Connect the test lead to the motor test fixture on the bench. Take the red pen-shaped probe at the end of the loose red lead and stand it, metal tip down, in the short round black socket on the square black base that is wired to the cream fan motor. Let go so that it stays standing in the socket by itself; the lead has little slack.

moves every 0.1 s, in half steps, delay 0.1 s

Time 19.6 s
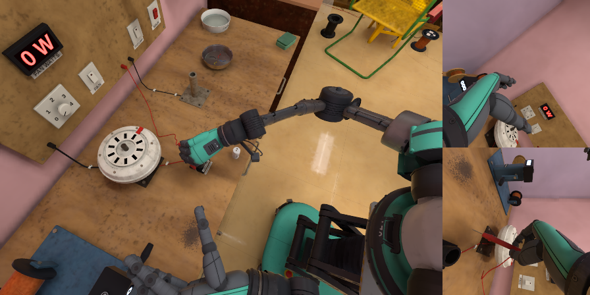C563 R478644319431561538444488418001t516535624i516559626m507544566r490541559l479540554e596636358 L483588255441494581581500559096t515512623i521394624m504394625r487393622l472396602e545664191

R529516523535486538500t500506498
R528518519531486535500t501508498i501493498m500500499r500501499l500500499
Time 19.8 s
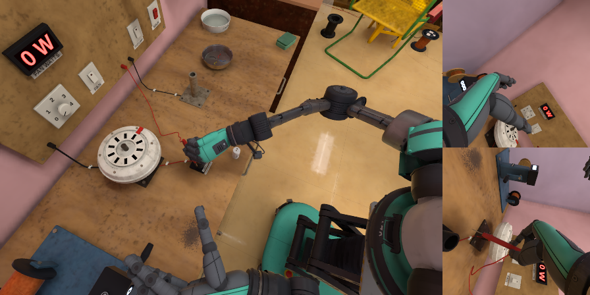C563 R481644322421545542450491414001t516535624i516558626m507544566r490541559l479540554e602639361 L483588255441494581581500559096t515512623i521394624m504394625r487393622l472396602e545664191

R525518514527488530500t501509497i501492497m500501498r500501498l500501498
R519516509520492521500t500505499i500495499r500501499l500501499
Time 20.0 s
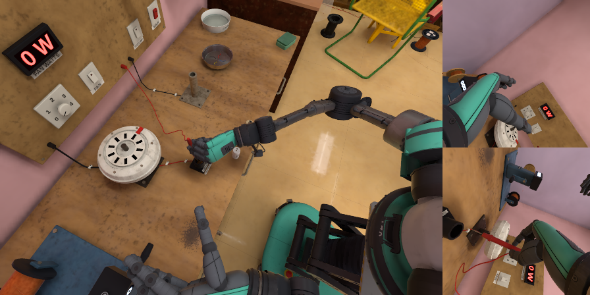C563 R483645324414530542455495411001t516535624i516558625m507544566r490542559l478541554e609642363 L483588255441494581581500559096t515512623i521394624m504394625r487393622l472396602e545664191

R512512505512494513500m499500500
R507506502507496509500m500499501r500500501l501499501
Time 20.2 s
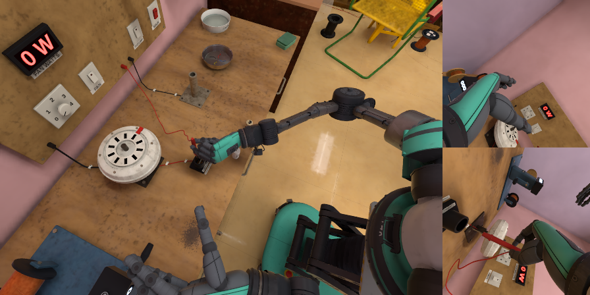C563 R485646325411519541458499409001t516535624i516558625m507545565r490542558l478541552e613644364 L483588255441494581581500559096t515512623i521394624m504394625r487393622l472396602e545664191

Ri501495498m500499502
hold
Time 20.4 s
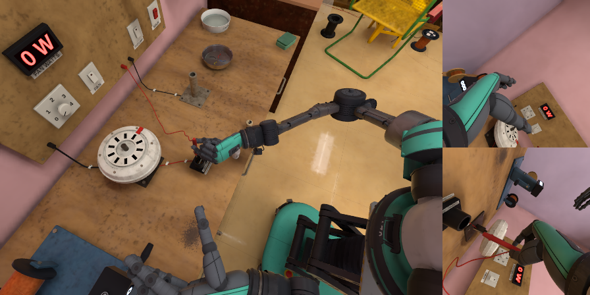C563 R486647325410515540460499408001t516535625i516559626m506544565r490542558l478541553e614645364 L483588255441494580581500559096t515512623i521394624m504394625r487393622l472396602e545664191

hold
hold
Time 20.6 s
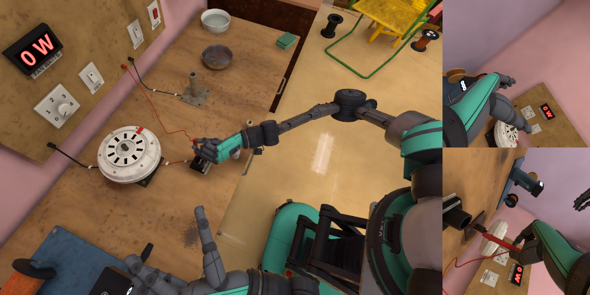C563 R486647325409515540460500408001t516535625i516558625m506544566r490542559l479540553e614646364 L483588255441494580581500559096t515512623i521394624m504394625r487393622l472396602e545664191

R504504499
R508512500499500502500
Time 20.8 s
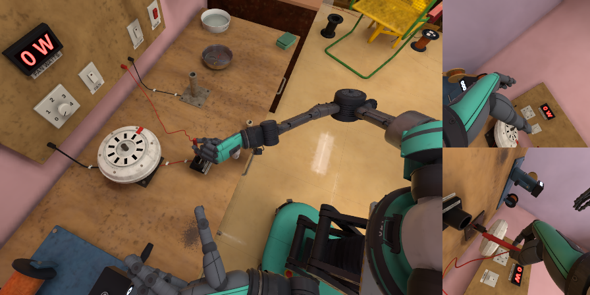C563 R486647325409515540460500408001t516535625i516558625m506544566r490542559l479540553e614646364 L483588255441494580581500559096t515512623i521394624m504394625r487393622l472396602e545664191

R508522500
R506530500
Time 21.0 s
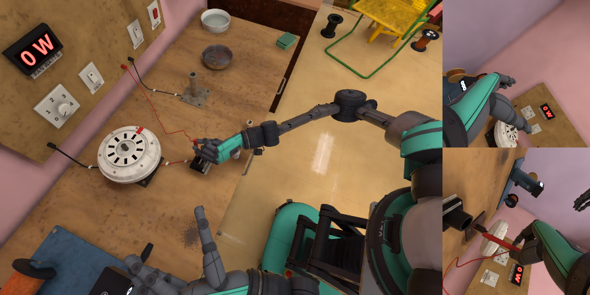C563 R487649325409514540460499408001t516535625i516558625m506544567r490542559l479540553e616648364 L483588255441494580581500559096t515512623i521394624m504394625r487393622l472396602e545664191

R502532501
R499530504
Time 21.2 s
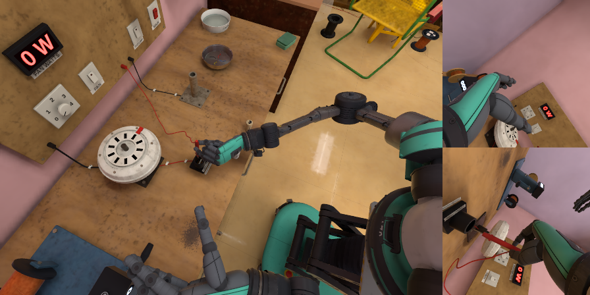C563 R488651325409514540460499408001t516535625i516558625m506544567r490542559l479540553e617649363 L483588255441494580581500559096t515512623i521394624m504394625r487393622l472396602e545664191

R497522503498500501500
R497514503
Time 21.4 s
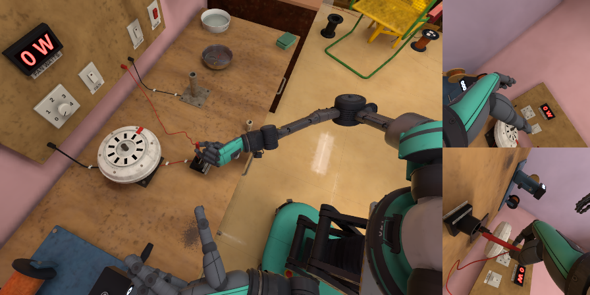C563 R488654325409514540460499408001t516535625i516558625m506544567r490542559l479540553e617650362 L483588255441494580581500559096t515512623i521394624m504394625r487393622l472396602e545664191

R498506501
hold
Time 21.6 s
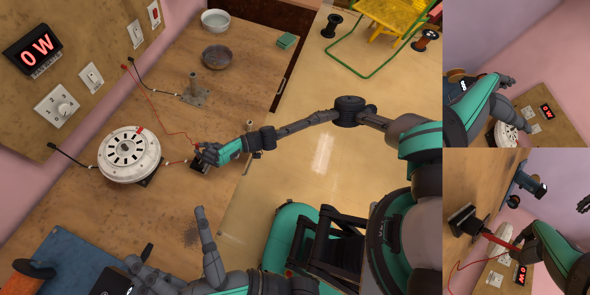C563 R487656326409514540460498408001t516535625i516558625m506544567r490542559l479540553e617651362 L483588255441494580581500559096t515512623i521394624m504394625r487393622l472396602e545664191

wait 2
R500502500
hold
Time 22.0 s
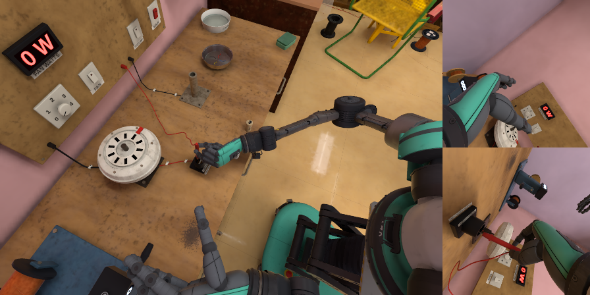C563 R487656326409514540460498408001t516535625i516558625m506544567r490542559l479540553e617652362 L483588255441494580581500559096t515512623i521394624m504394625r487393622l472396602e545664191

R500504500
hold
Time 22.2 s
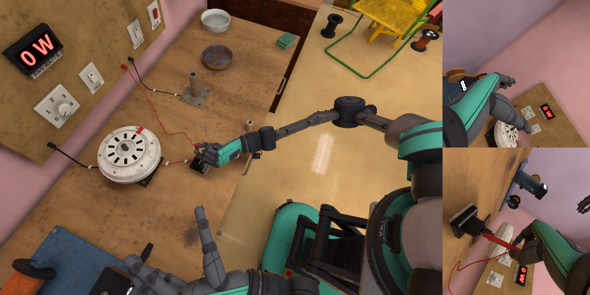C563 R487657326409514539460498408001t516535625i516558625m506544567r490542559l479540553e617652361 L483588255441494580581500559096t515512623i521394624m504394625r487393622l472396602e545664191

R502502499
R500502500
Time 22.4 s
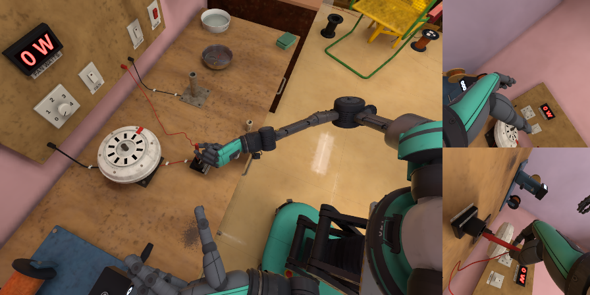C563 R487657326409514539460498408001t516535625i516558625m506544567r490542559l479540553e617652361 L483588255441494580581500559096t515512623i521394624m504394625r487393622l472396602e545664191

R500504500
hold
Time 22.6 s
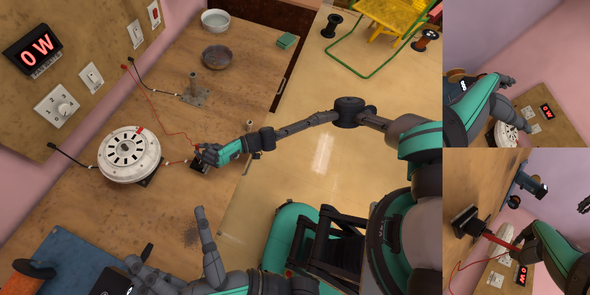C563 R487657326409514540460498408001t516535625i516558625m506544567r490542559l479540553e617652361 L483588255441494580581500559096t515512623i521394624m504394625r487393622l472396602e545664191

R502502499
R500502500
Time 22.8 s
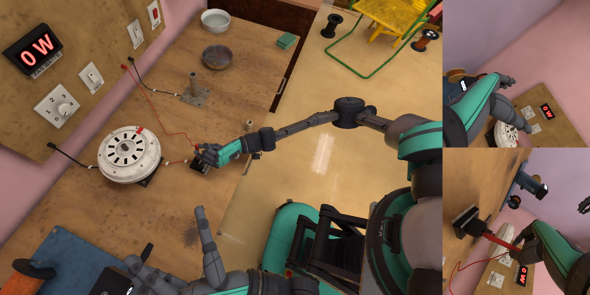C563 R487658326409514540460498408001t516535625i516558625m506544567r490542559l479540553e617652361 L483588255441494580581500559096t515512623i521394624m504394625r487393622l472396602e545664191

R500504500
hold
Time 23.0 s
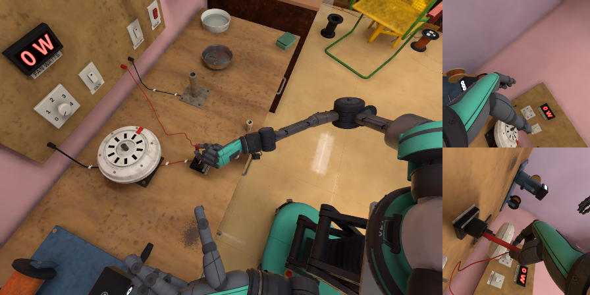C563 R487658326409514540460498408001t516535625i516558625m506544567r490542559l479540553e617652361 L483588255441494580581500559096t515512623i521394624m504394625r487393622l472396602e545664191

R502502499
R502502499
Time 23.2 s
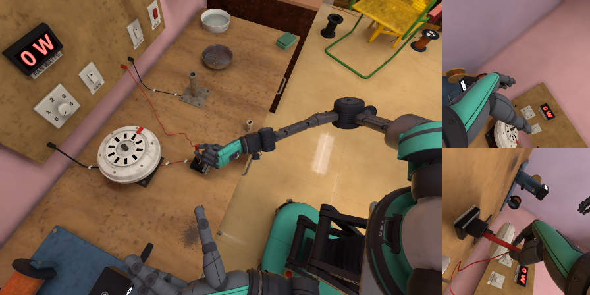C563 R487658326409514540460498408001t516535625i516558625m506544567r490542559l479540553e617653361 L483588255441494580581500559096t515512623i521394624m504394625r487393622l472396602e545664191

R500504500
hold
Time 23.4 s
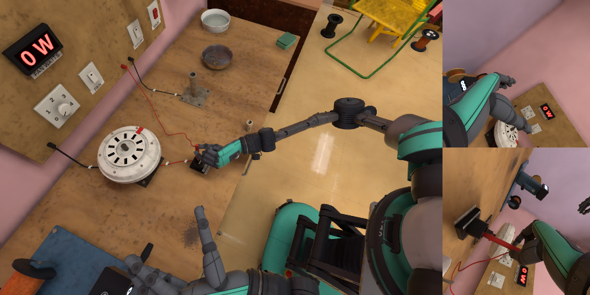C563 R487659326409514540460498408001t516535625i516558625m506544567r490542559l479540553e618653361 L483588255441494580581500559096t515512623i521394624m504394625r487393622l472396602e545664191

R500502500
R502502499
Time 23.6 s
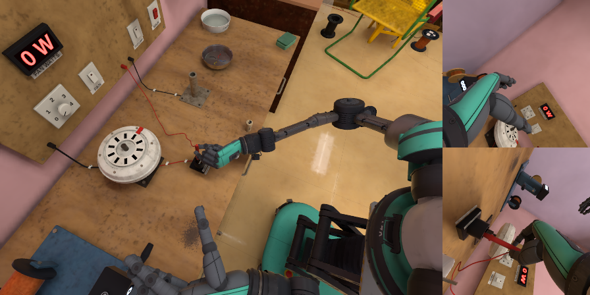C563 R487659326409514540460498408001t516535625i516558625m506544567r490542559l479540553e618653361 L483588255441494580581500559096t515512623i521394624m504394625r487393622l472396602e545664191

R502502499
R500498500
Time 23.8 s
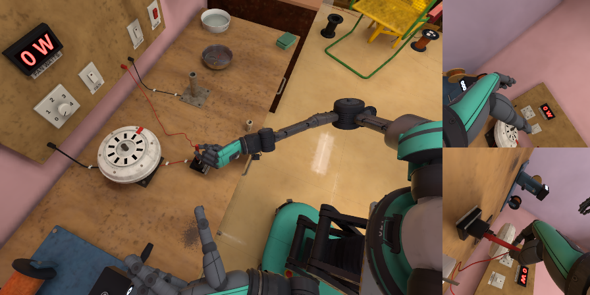C563 R487659326409514540460498408001t515535625i516559625m506544567r490542559l479540553e618653361 L483588255441494580581500559096t515512623i521394624m504394625r487393622l472396602e545664191

hold
hold
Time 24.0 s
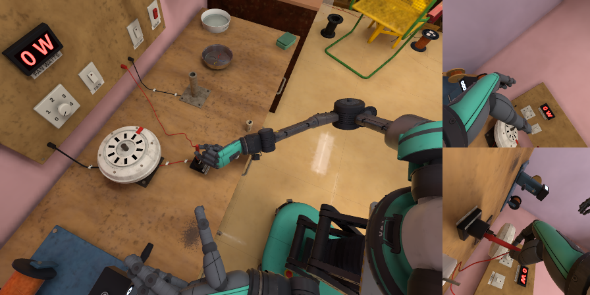C563 R487659326409514539460498408001t515535625i516559625m506544567r490542559l479540553e618653361 L483587255441494580581500559096t515512623i521394624m504394625r487393622l472396602e545664191

hold
hold
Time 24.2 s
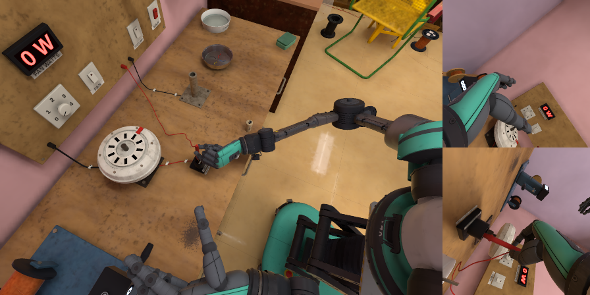C563 R487659326409514540460498408001t515535625i516559625m506544567r490542559l479540553e618653361 L483588255441494580581500559096t515512623i521394624m504394625r487393622l472396602e545664191

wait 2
R498498501499500498500
R494496502498500492500
R488496503496500487500
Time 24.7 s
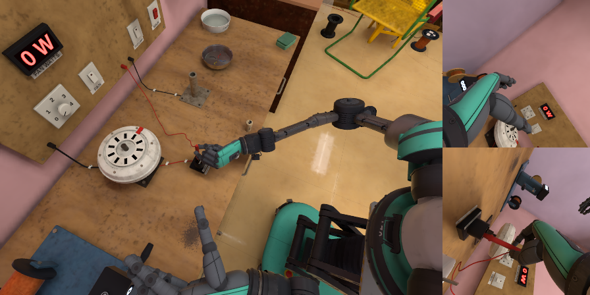C563 R487659326409515539460498408001t515535625i516559625m506544567r490542559l479540553e617653361 L483588255441494580581500559096t515512623i521394624m504394625r487393622l472396602e545664191

R483494505493500481500
R481496505492500477500t502505498r500500501l500500501
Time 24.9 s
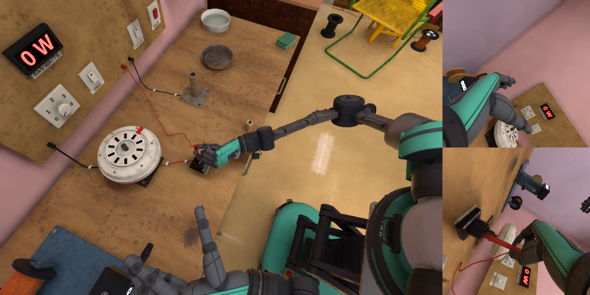C563 R485659326410521539460499409001t515535625i516559625m506544567r490542559l479540553e614647363 L483588255441494580581500559096t515512623i521394624m504394625r487393622l472396602e545664191

R481496505491500475500t502507498i501494498
R483496505492500477500i501493498m500500499r500500499l500501500
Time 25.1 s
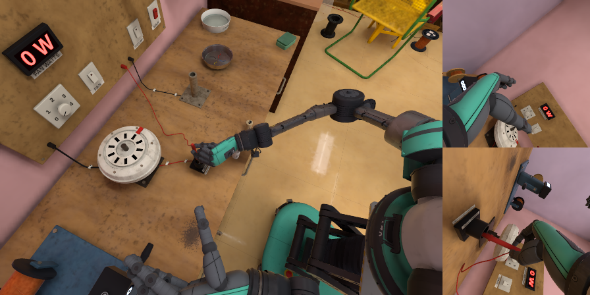C563 R484659327412527539459499409001t516535625i516559625m506544567r490542559l479540553e612644364 L483588255441494580581500559096t515512623i521394624m504394625r487393622l472396602e545664191

R487498506495500483500t501509497i501492497m500501498l500501498
R493498504497500488500t500505499i500495499
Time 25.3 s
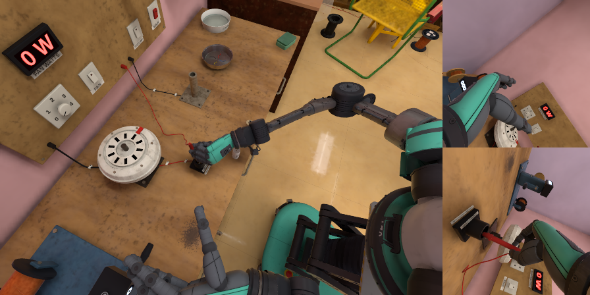C563 R482659327415537538459500409001t516535624i516558625m506544566r490542559l478541554e608636366 L483588255441494580581500559096t515512623i521394624m504394625r487393622l472396602e545664191

R496500501m500501500l501500500
Rm500499501r500500501
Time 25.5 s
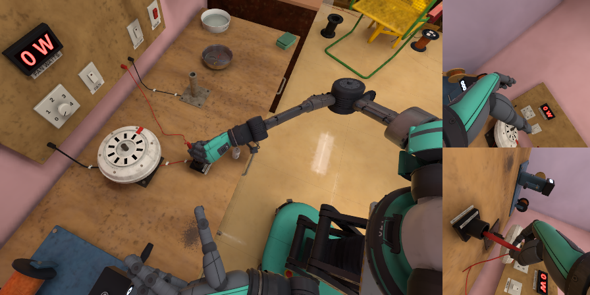C563 R481659328416539538459500409001t516535624i516558625m507545565r490542558l478541552e607635366 L483588255441494580581500559096t515512623i521394624m504394625r487393622l472396602e545664191

Ri501495498
hold
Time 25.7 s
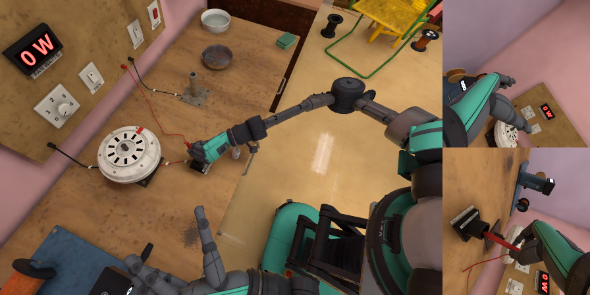C563 R481659328416540538459500409001t516535625i516559626m507545565r490542558l479541553e607635366 L483588255441494580581500559096t515512623i521394624m504394625r487393622l472396602e545664191

hold
hold
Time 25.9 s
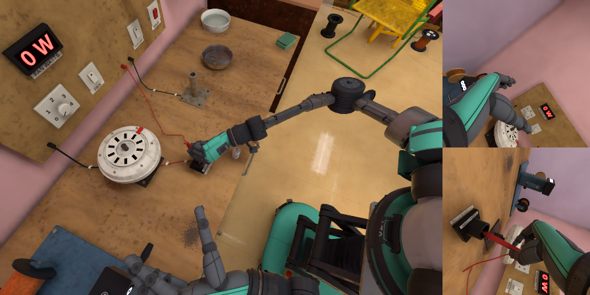C563 R481659328416540538459500409001t516535625i516558625m507544566r490542559l479541553e607635366 L483588255441494580581500559096t515512623i521394624m504394625r487393622l472396602e545664191

Rt500504499i500496499m500500501
Rt500501500i500499500m500500501
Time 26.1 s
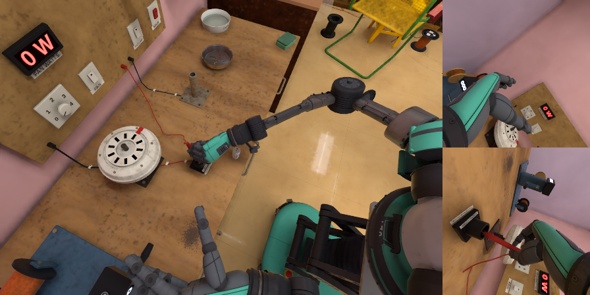C563 R481659328416540537459500409001t516535625i516558625m507544566r490542559l479541553e607635366 L483588255441494580581500559096t515512623i521394624m504394625r487393622l472396602e545664191

Rt500499500i500501500m500500499
Rt500499500i500501500m500500499
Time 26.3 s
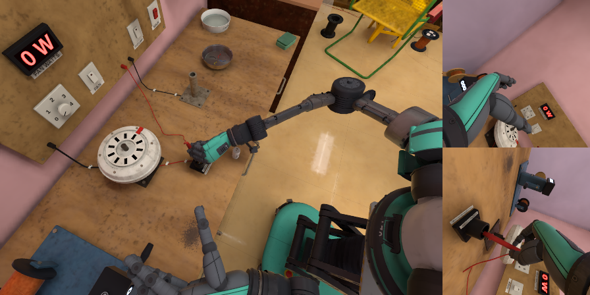C563 R481659328416540537459500409001t516535625i516559625m507544567r490542559l479541553e607635366 L483588255441494580581500559096t515512623i521394624m504394625r487393622l472396602e545664191

Rt500498500i500502500
Rt500497500i500503500
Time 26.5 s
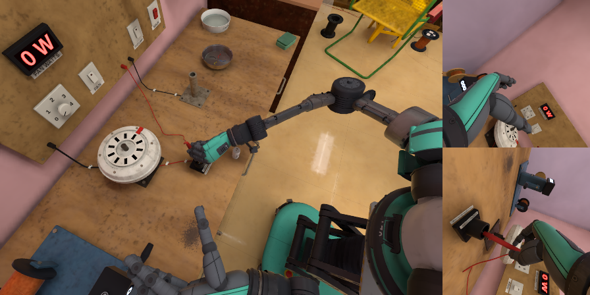C563 R481659328416540538459500409003t516533625i516560625m507544566r490542559l479541553e607635366 L483588255441494580581500559096t515512623i521394624m504394625r487393622l472396602e545664191

Rt500494500i499506500m500500502r500500501l500500501
Rt500489500i500511500m500499503r500500502l500498503
